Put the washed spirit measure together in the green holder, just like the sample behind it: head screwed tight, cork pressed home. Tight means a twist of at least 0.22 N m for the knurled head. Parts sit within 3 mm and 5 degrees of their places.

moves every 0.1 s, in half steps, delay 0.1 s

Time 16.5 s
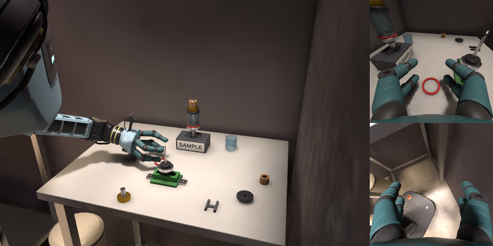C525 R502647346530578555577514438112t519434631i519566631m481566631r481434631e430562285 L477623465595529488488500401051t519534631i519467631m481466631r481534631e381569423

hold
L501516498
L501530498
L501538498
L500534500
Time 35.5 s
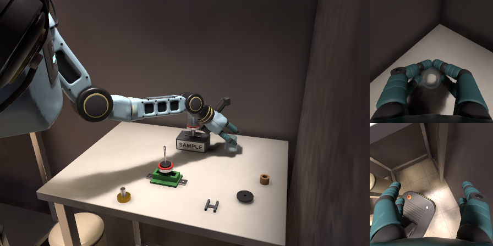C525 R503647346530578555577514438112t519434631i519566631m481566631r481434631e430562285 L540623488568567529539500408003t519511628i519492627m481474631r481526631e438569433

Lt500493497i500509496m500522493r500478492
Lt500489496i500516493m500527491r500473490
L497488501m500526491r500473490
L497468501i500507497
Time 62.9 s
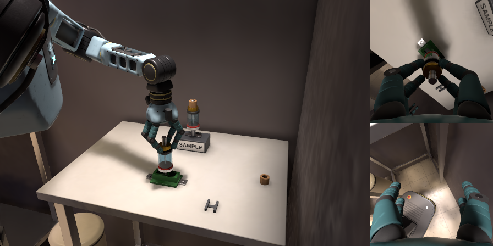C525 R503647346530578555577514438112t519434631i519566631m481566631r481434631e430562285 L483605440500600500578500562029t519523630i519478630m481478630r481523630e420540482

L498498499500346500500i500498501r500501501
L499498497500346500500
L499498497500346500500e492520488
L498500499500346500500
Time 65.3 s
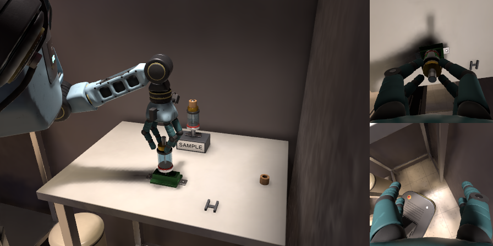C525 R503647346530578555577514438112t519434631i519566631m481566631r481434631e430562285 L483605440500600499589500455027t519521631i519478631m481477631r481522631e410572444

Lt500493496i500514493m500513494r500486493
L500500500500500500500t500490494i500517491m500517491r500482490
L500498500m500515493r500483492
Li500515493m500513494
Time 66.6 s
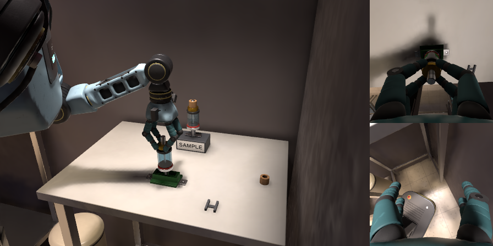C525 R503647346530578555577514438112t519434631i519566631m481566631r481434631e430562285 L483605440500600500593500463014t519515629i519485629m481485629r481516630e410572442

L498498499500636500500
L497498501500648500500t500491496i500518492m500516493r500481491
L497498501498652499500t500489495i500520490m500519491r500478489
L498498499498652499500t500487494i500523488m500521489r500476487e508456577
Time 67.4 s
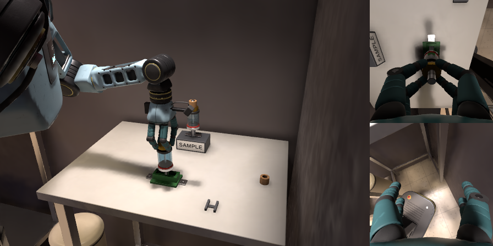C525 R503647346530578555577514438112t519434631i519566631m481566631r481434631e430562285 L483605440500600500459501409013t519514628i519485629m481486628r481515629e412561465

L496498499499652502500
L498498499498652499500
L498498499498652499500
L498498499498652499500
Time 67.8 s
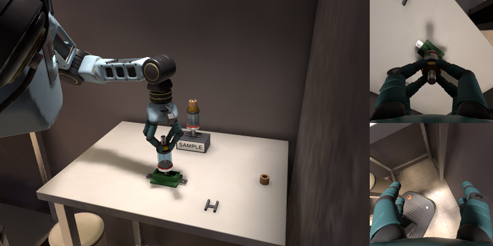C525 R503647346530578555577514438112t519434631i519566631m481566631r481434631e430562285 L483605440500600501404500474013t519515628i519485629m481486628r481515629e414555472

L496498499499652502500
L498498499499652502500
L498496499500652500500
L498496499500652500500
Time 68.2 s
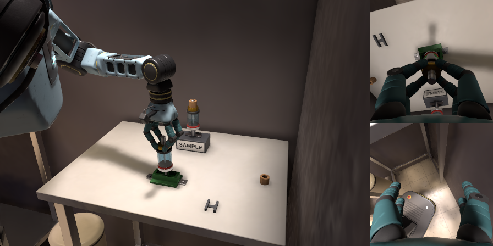C525 R503647346530578555577514438112t519434631i519566631m481566631r481434631e430562285 L483605440500600500418500557013t519515628i519485629m481486628r481515629e416549477

L498496499500652500500
L496498499502652501500
L498498499502652501500
L496498499502652501500
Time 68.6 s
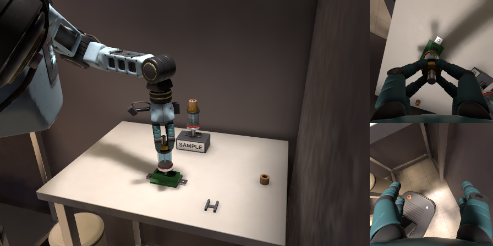C525 R503647346530578555577514438112t519434631i519566631m481566631r481434631e430562285 L483605440501600500492500600013t519515628i519485629m481486628r481515629e418544480

L498498499499652502500
L498498499499652502500
L498498499500652500500
L498498499500644500500t500491496i500518491m500515493r500481491
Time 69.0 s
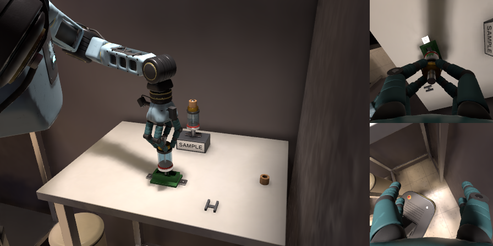C525 R503647346530578555577514438112t519434631i519566631m481566631r481434631e430562285 L484605440500600499571500570013t519515628i519485629m481486628r481515629e420541482

L496496499500606500500t500497499i500506498m500505498r500493498
L498498499502554501500t500501500i500499500m500499500r500501500
L496498499502476501500t500503500i500497500m500497500r500503500
L498498499500412500500t500505500i500496500m500496500r500504500
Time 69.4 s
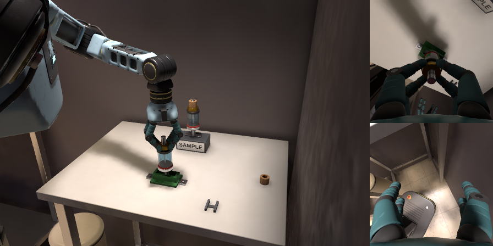C525 R503647346530578555577514438112t519434631i519566631m481566631r481434631e430562285 L483605440500600500597500523017t519516629i519483630m481484629r481517630e421538483

L498498499500370500500t499509501i500491501m500491501r500509501
L498498499500352500500t499510502i500491501m500490502r500510501
L496500499500348500500t499506502m500493502r500510501
L498500499500346500500t500502501i500497501m500496501r500504501
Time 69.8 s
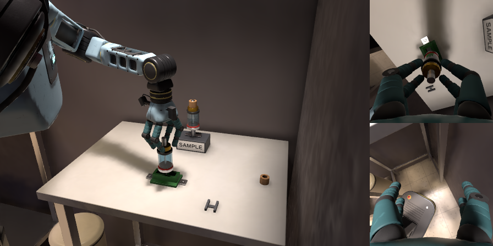C525 R503647346530578555577514438112t519434631i519566631m481566631r481434631e430562285 L483605441500600500558501581034t518526630i519475630m481476630r481526630e420540482

L498500499500346500500r500500501
L499498497500346500500
L499498497500348500500i500499500r500499500
L498500499500348500500
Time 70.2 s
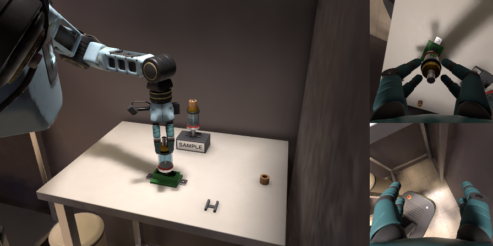C525 R503647346530578555577514438112t519434631i519566631m481566631r481434631e430562285 L483605440500600500474500597037t519527631i519473631m481473631r481527631e418544480

L498500499500346500500e491522484
L498500499500346500500
L498500499500346500500
L498500499500346500500
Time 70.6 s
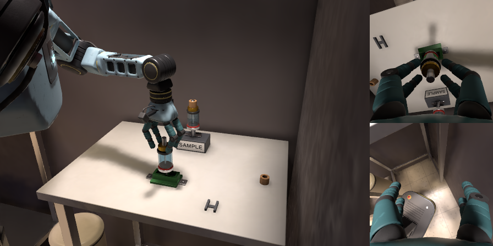C525 R503647346530578555577514438112t519434631i519566631m481566631r481434631e430562285 L483605440500600500409500541038t519527631i519473631m481473631r481527631e416549477

L498500499500346500500
L496498499500346500500
L496498499500348500500
L499498497500348500500
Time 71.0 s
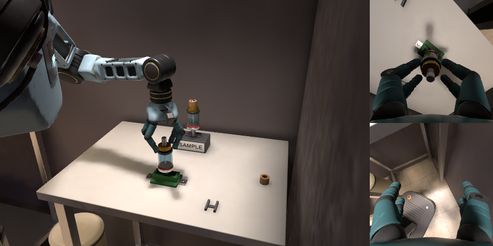C525 R503647346530578555577514438112t519434631i519566631m481566631r481434631e430562285 L483605441500600499411500455038t519527631i519473631m481473631r481527631e414554473

L498500499502348501500
L498500499502346501500
L498500499502346501500
L499500497500346500500
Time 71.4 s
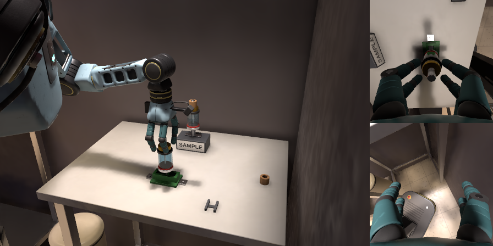C525 R503647346530578555577514438112t519434631i519566631m481566631r481434631e430562285 L483604441500600499478499402038t519527631i519473631m481473631r481527631e412561465

L499500497500346500500e489540435
L496500499502346501500
L498500499502348501500
L498500499502356501500t500495500i500506500m500505500r500494500
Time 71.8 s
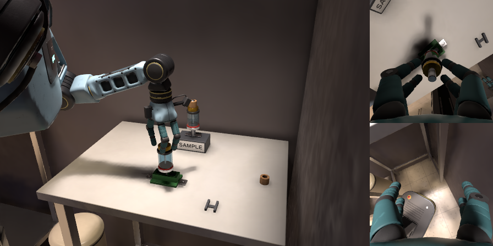C525 R503647346530578555577514438112t519434631i519566631m481566631r481434631e430562285 L483605440500600499553499415038t519527631i519473631m481473631r481527631e410568454

L499500497502394501500t500489500i500512500m500511500r500488500
L497500497502438501500t500489500i500512500m500511500r500488500
Lt500498499i500504499m500504499r500496499
Lt500495497i500510496m500510496r500489495
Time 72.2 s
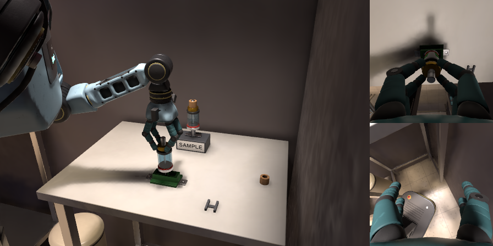C525 R503647346530578555577514438112t519434631i519566631m481566631r481434631e430562285 L483605440500600499595500468019t519518631i519482631m481482631r481518631e410572443

Lt500489494i500519491m500518491r500481490
Li500518492m500517493r500482492
Lt500491497i500516493m500514494
hold
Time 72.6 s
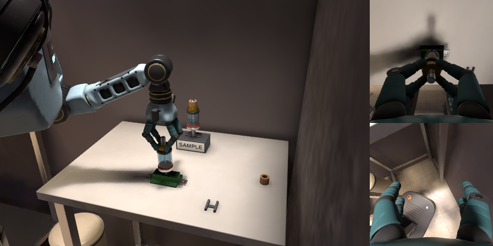C525 R503647346530578555577514438112t519434631i519566631m481566631r481434631e430562285 L483605440500600500595500470015t519515628i519484630m481486629r481515629e410572442

L500498500500528500500e501494524
L500498500500574500500
L500498500500618500500
L499498502500642500500t499491497i500518492m500514494r500483492
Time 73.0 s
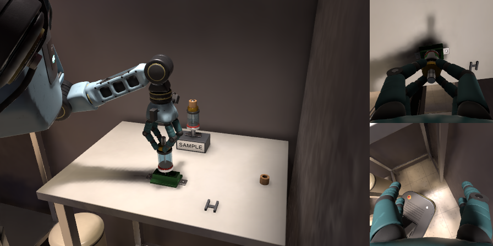C525 R503647346530578555577514438112t519434631i519566631m481566631r481434631e430562285 L483605440500600500586500448015t519515629i519484630m481486629r481515629e410572446

L497498501500650500500t499489495i500521490m500517492r500480490e504458581
L497498501498654499500t499487494i500524488m500520490r500477488
L496498499498654499500t500486494i500525487m500521489r500476488
L498498499498654499500
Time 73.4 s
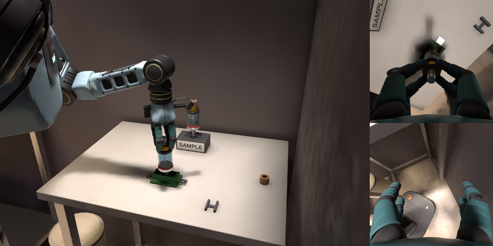C525 R503647346530578555577514438112t519434631i519566631m481566631r481434631e430562285 L483605441500600501517501401014t519515628i519484629m481486629r481515629e411566458

L498498499498654499500
L498498499499654502500m500519491
L498496499499654502500
L498496499499654502500
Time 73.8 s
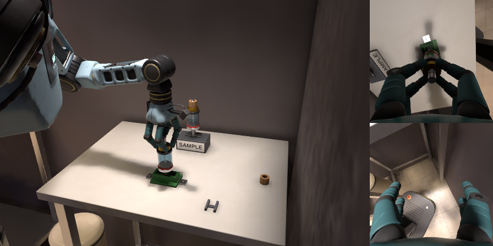C525 R503647346530578555577514438112t519434631i519566631m481566631r481434631e430562285 L483605440500600501434501425014t520514628i519485629m481488628r481514629e413559468

L498498499497654501500
L496498499497654501500
L496498499498654499500
L498498499500654500500
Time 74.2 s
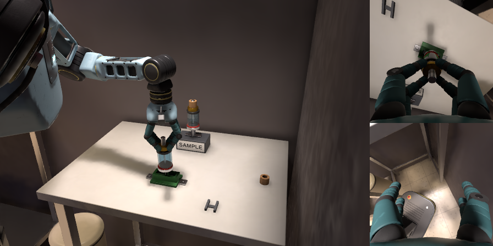C525 R503647346530578555577514438112t519434631i519566631m481566631r481434631e430562285 L483605440500600500400500504014t520515628i519485629m481488628r481514629e415552474

L498498499500654500500
L498498499500652500500
L498498499500652500500
L496498499500654500500
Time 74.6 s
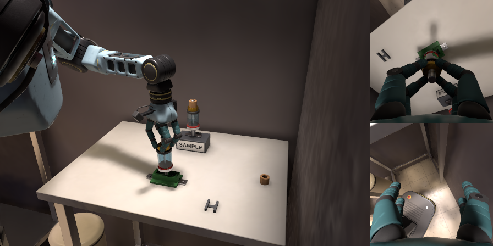C525 R503647346530578555577514438112t519434631i519566631m481566631r481434631e430562285 L483605440501600500439501580014t520515628i519485629m481488628r481514629e417547478

L498498499502654501500t498487494i501525486m501518491r501478488
L498496499502654501500
L498496499502654501500
L498496499500654500500i501525487m501518491r501478489
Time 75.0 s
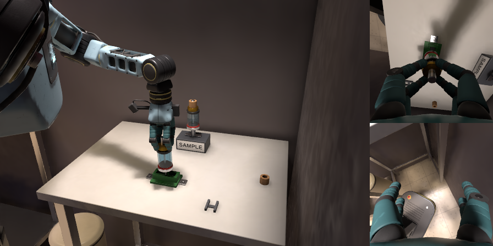C525 R503647346530578555577514438112t519434631i519566631m481566631r481434631e430562285 L483605441501600500523500597014t520515629i519485629m481488628r481514629e419543481

L498498499500654500500
L498498499500654500500
L496498499502628501500t499493497i501513494m501509496r501488495
L496498499502584501500t500499500i500500499m500500499r500500499
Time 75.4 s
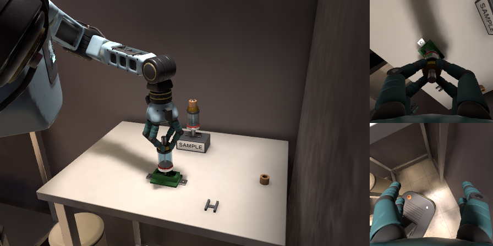C525 R503647346530578555577514438112t519434631i519566631m481566631r481434631e430562285 L483605441500600499585500553014t520515628i519485629m481488628r481514629e420539483

L498498499500514500500t500502500i500498500m500498500r500502500
L498498499500442500500t500504500i500497500m500497500r500504500
L498498499500388500500t499508501i500493501m500491501r500508501
L499498497500358500500t499510501i500491501m500488502r500511502
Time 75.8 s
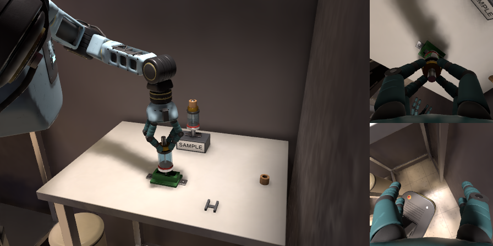C525 R503647346530578555577514438112t519434631i519566631m481566631r481434631e430562285 L483605441500600500592500540021t520519629i519481629m481484629r481517629e421538483

L499498497500348500500t499508502m500489502r500512502
L498498499500346500500t499504501i500496501m500494501r500510501
L498500499500346500500r500504501
L498500499500348500500r500499500
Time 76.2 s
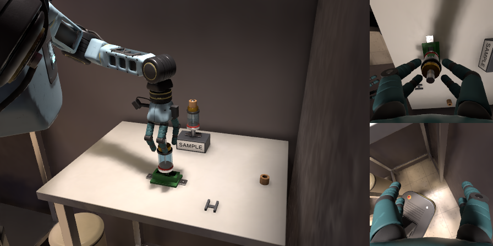C525 R503647346530578555577514438112t519434631i519566631m481566631r481434631e430562285 L483605440500600500529500596038t519527631i519473631m481474630r481529631e419542481

L498500499500348500500e492520488
L498500499500346500500m500500501
L498498499500346500500
L499498497500346500500
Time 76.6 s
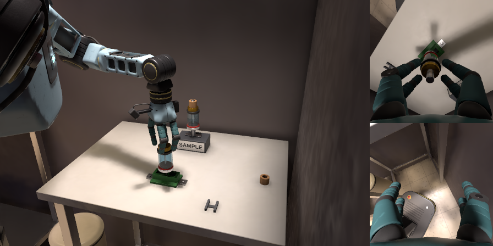C525 R503647346530578555577514438112t519434631i519566631m481566631r481434631e430562285 L483605441500600500454500589038t518527631i519473631m481473631r481528631e418545479

L498500499500346500500
L496500499500346500500
L496500499500348500500
L496500499500348500500
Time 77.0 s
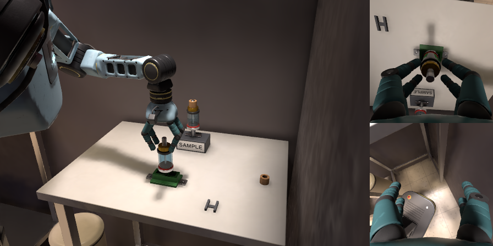C525 R503647346530578555577514438112t519434631i519566631m481566631r481434631e430562285 L483605440500600500400500509038t518527631i519473631m481473631r481528631e416550476

L498500499500348500500
L498500499500346500500
L499500497500346500500
L499498497502346501500
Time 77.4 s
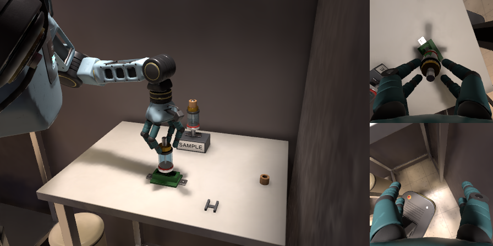C525 R503647346530578555577514438112t519434631i519566631m481566631r481434631e430562285 L483605441500600499430499429038t518527631i519473631m481473631r481528631e413556471

L498498499502346501500e489538452
L498498499502346501500
L498500499503346499500
L498500499503348499500
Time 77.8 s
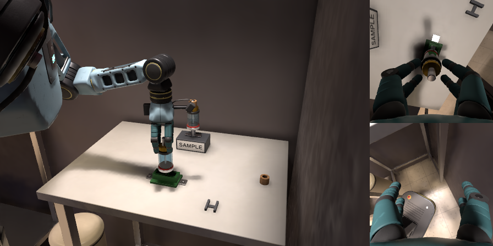C525 R503647346530578555577514438112t519434631i519566631m481566631r481434631e430562285 L483605441500600499511499401038t518527631i519473631m481473631r481528631e411563462

L498500499502348501500
L498500499502348501500e497538421
L498500499502372501500t500489500i500512500m500512500r500488500
L499500497502416501500
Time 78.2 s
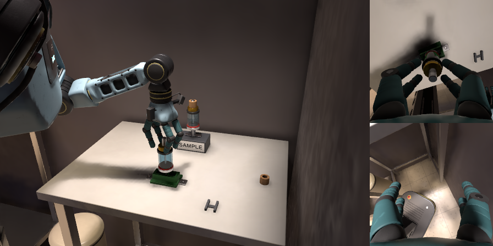C525 R503647346530578555577514438112t519434631i519566631m481566631r481434631e430562285 L483605441500600499583500445037t518527631i519473631m481474631r481527631e410570450

Lt500489500i500511500m500508500r500488500
Lt500502500m500505500r500495500
Lt500497499i500506498m500507497r500495498
Lt500488495i500518492m500520492r500483493
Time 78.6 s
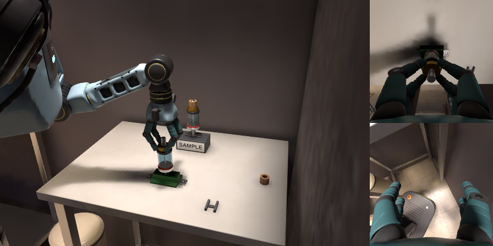C525 R503647346530578555577514438112t519434631i519566631m481566631r481434631e430562285 L483605440500600500595500468020t518519631i519482632m481482632r481517632e411572444

Lt500483493i500522489m500523489r500478489
Lt500485494m500520491
L498498499500508500500m500520490
L498498499501548498500r500480491
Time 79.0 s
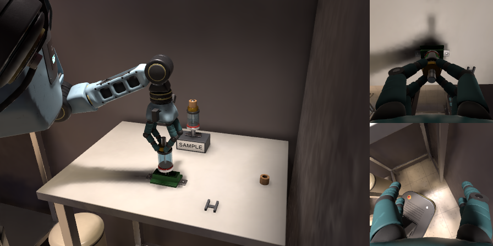C525 R503647346530578555577514438112t519434631i519566631m481566631r481434631e430562285 L483605440500600500595500468014t519516630i519485630m481487630r481515630e411572444

L498498499501596498500e498476558
L500498500500632500500
L497498501500648500500t499486494i500523488m500522488r500478489
L497498501497652501500t499484493i500526486m500525486r500475487
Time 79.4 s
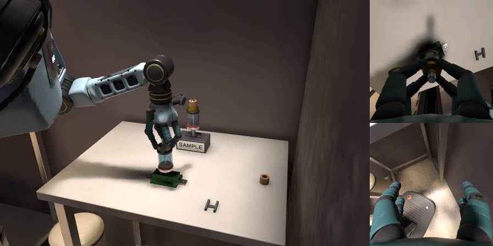C525 R503647346530578555577514438112t519434631i519566631m481566631r481434631e430562285 L483605440500600501566501425014t519515630i519485630m481487630r481515630e410569451

L498498499497654501500t499482492i500528485m500527485r500472485
L498498499497654501500m500527485
L498498499498656499500
L498498499498654499500e513452559
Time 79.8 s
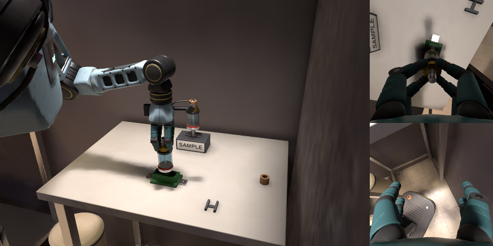C525 R503647346530578555577514438112t519434631i519566631m481566631r481434631e430562285 L483605440500600501483501401012t520515629i519486630m481488630r481514630e412563463

L498496499498654499500
L498496499499654502500
L498496499499654502500
L496498499499654502500
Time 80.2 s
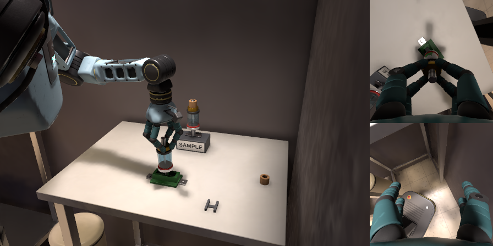C525 R503647346530578555577514438112t519434631i519566631m481566631r481434631e430562285 L483605440500600501413500451012t520514629i519486630m481488630r481514630e414555472

L496498499498654499500
L496498499498654499500
L498498499499654502500
L498498499499654502500
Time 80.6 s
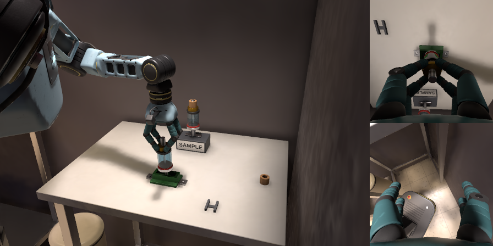C525 R503647346530578555577514438112t519434631i519566631m481566631r481434631e430562285 L483605440501600500407501537012t520514629i519486630m481488629r481514630e416549477

L498498499500654500500
L496498499500654500500
L496498499500654500500
L498498499502654501500
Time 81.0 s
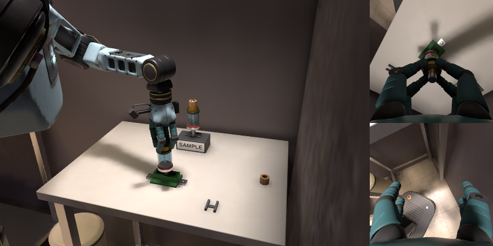C525 R503647346530578555577514438112t519434631i519566631m481566631r481434631e430562285 L483605440501600500470500595012t520514629i519486630m481488629r481514630e418545480

L498498499502654501500
L498498499502654501500
L498496499500654500500
L498496499500654500500
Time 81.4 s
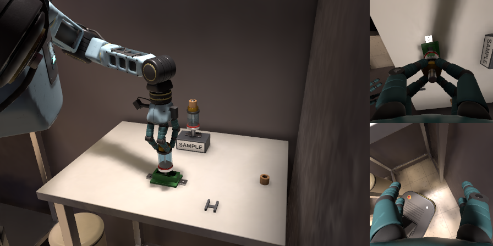C525 R503647346530578555577514438112t519434631i519566631m481566631r481434631e430562285 L483605440500600500555500583012t520514629i519486630m481488630r481514630e420541482

L498496499500646500500t499484492i500527485m500525485r500473485
L496498499502608501500t499490496i500518491m500517491r500481491
L498498499502554501500t499503500i500501498m500499499r500498498
L498498499500476500500t499512502i500488501m500486502r500511501
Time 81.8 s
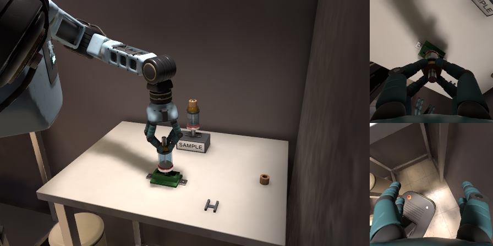C525 R503647346530578555577514438112t519434631i519566631m481566631r481434631e430562285 L483605440500600500597500523013t520515629i519486630m481488630r481515630e421538483

L498498499500412500500t499513501i500487501m500484501r500513501
L498498499500370500500t499512501i500486501m500484501r500513501
L498498499500354500500t499505501i500493501m500493501
L499498497500348500500t499500500i500498500m500498500r500502500
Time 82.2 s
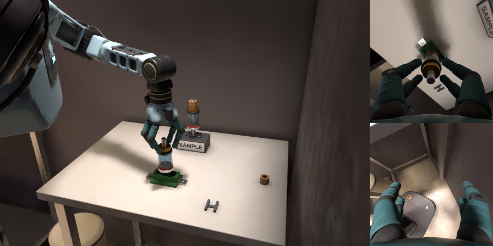C525 R503647346530578555577514438112t519434631i519566631m481566631r481434631e430562285 L483605441500600500576500565039t519529631i519473631m481473631r481527631e421539483

L498500499500346500500i500501500m500501500
L498500499500346500500
L498500499500346500500t500499500r500499500
L497500497500346500500
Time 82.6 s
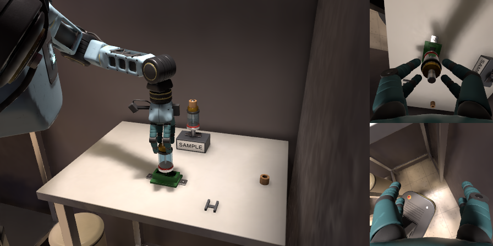C525 R503647346530578555577514438112t519434631i519566631m481566631r481434631e430562285 L483605441500600500498500600039t518528631i519472631m481472631r481528631e419543481

L498500499500346500500e492520488
L498498499500346500500
L498498499500348500500
L498498499500348500500
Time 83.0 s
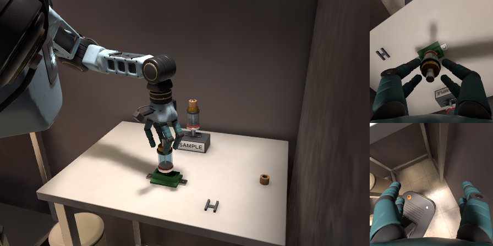C525 R503647346530578555577514438112t519434631i519566631m481566631r481434631e430562285 L483605440500600500421500562038t518527631i519473631m481472631r481528631e417547479

L498500499500348500500
L498500499500346500500
L497500497500346500500
L497500497500346500500
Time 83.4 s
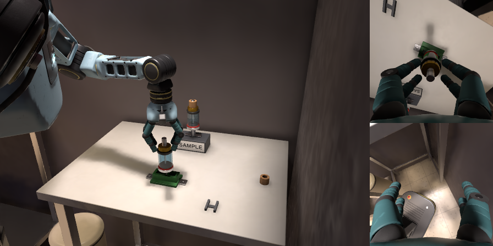C525 R503647346530578555577514438112t519434631i519566631m481566631r481434631e430562285 L483605441500600500402500478038t518527631i519473631m481472631r481528631e415552475

L498500499500346500500
L498500499500346500500
L498498499502346501500
L498498499502348501500
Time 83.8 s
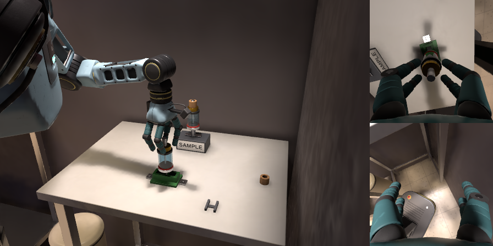C525 R503647346530578555577514438112t519434631i519566631m481566631r481434631e430562285 L483605440500600499455499411038t518527631i519473631m481472631r481528631e413558469

L498498499502348501500
L498500499503348499500
L498500499502346501500
L499500497502346501500e493538426
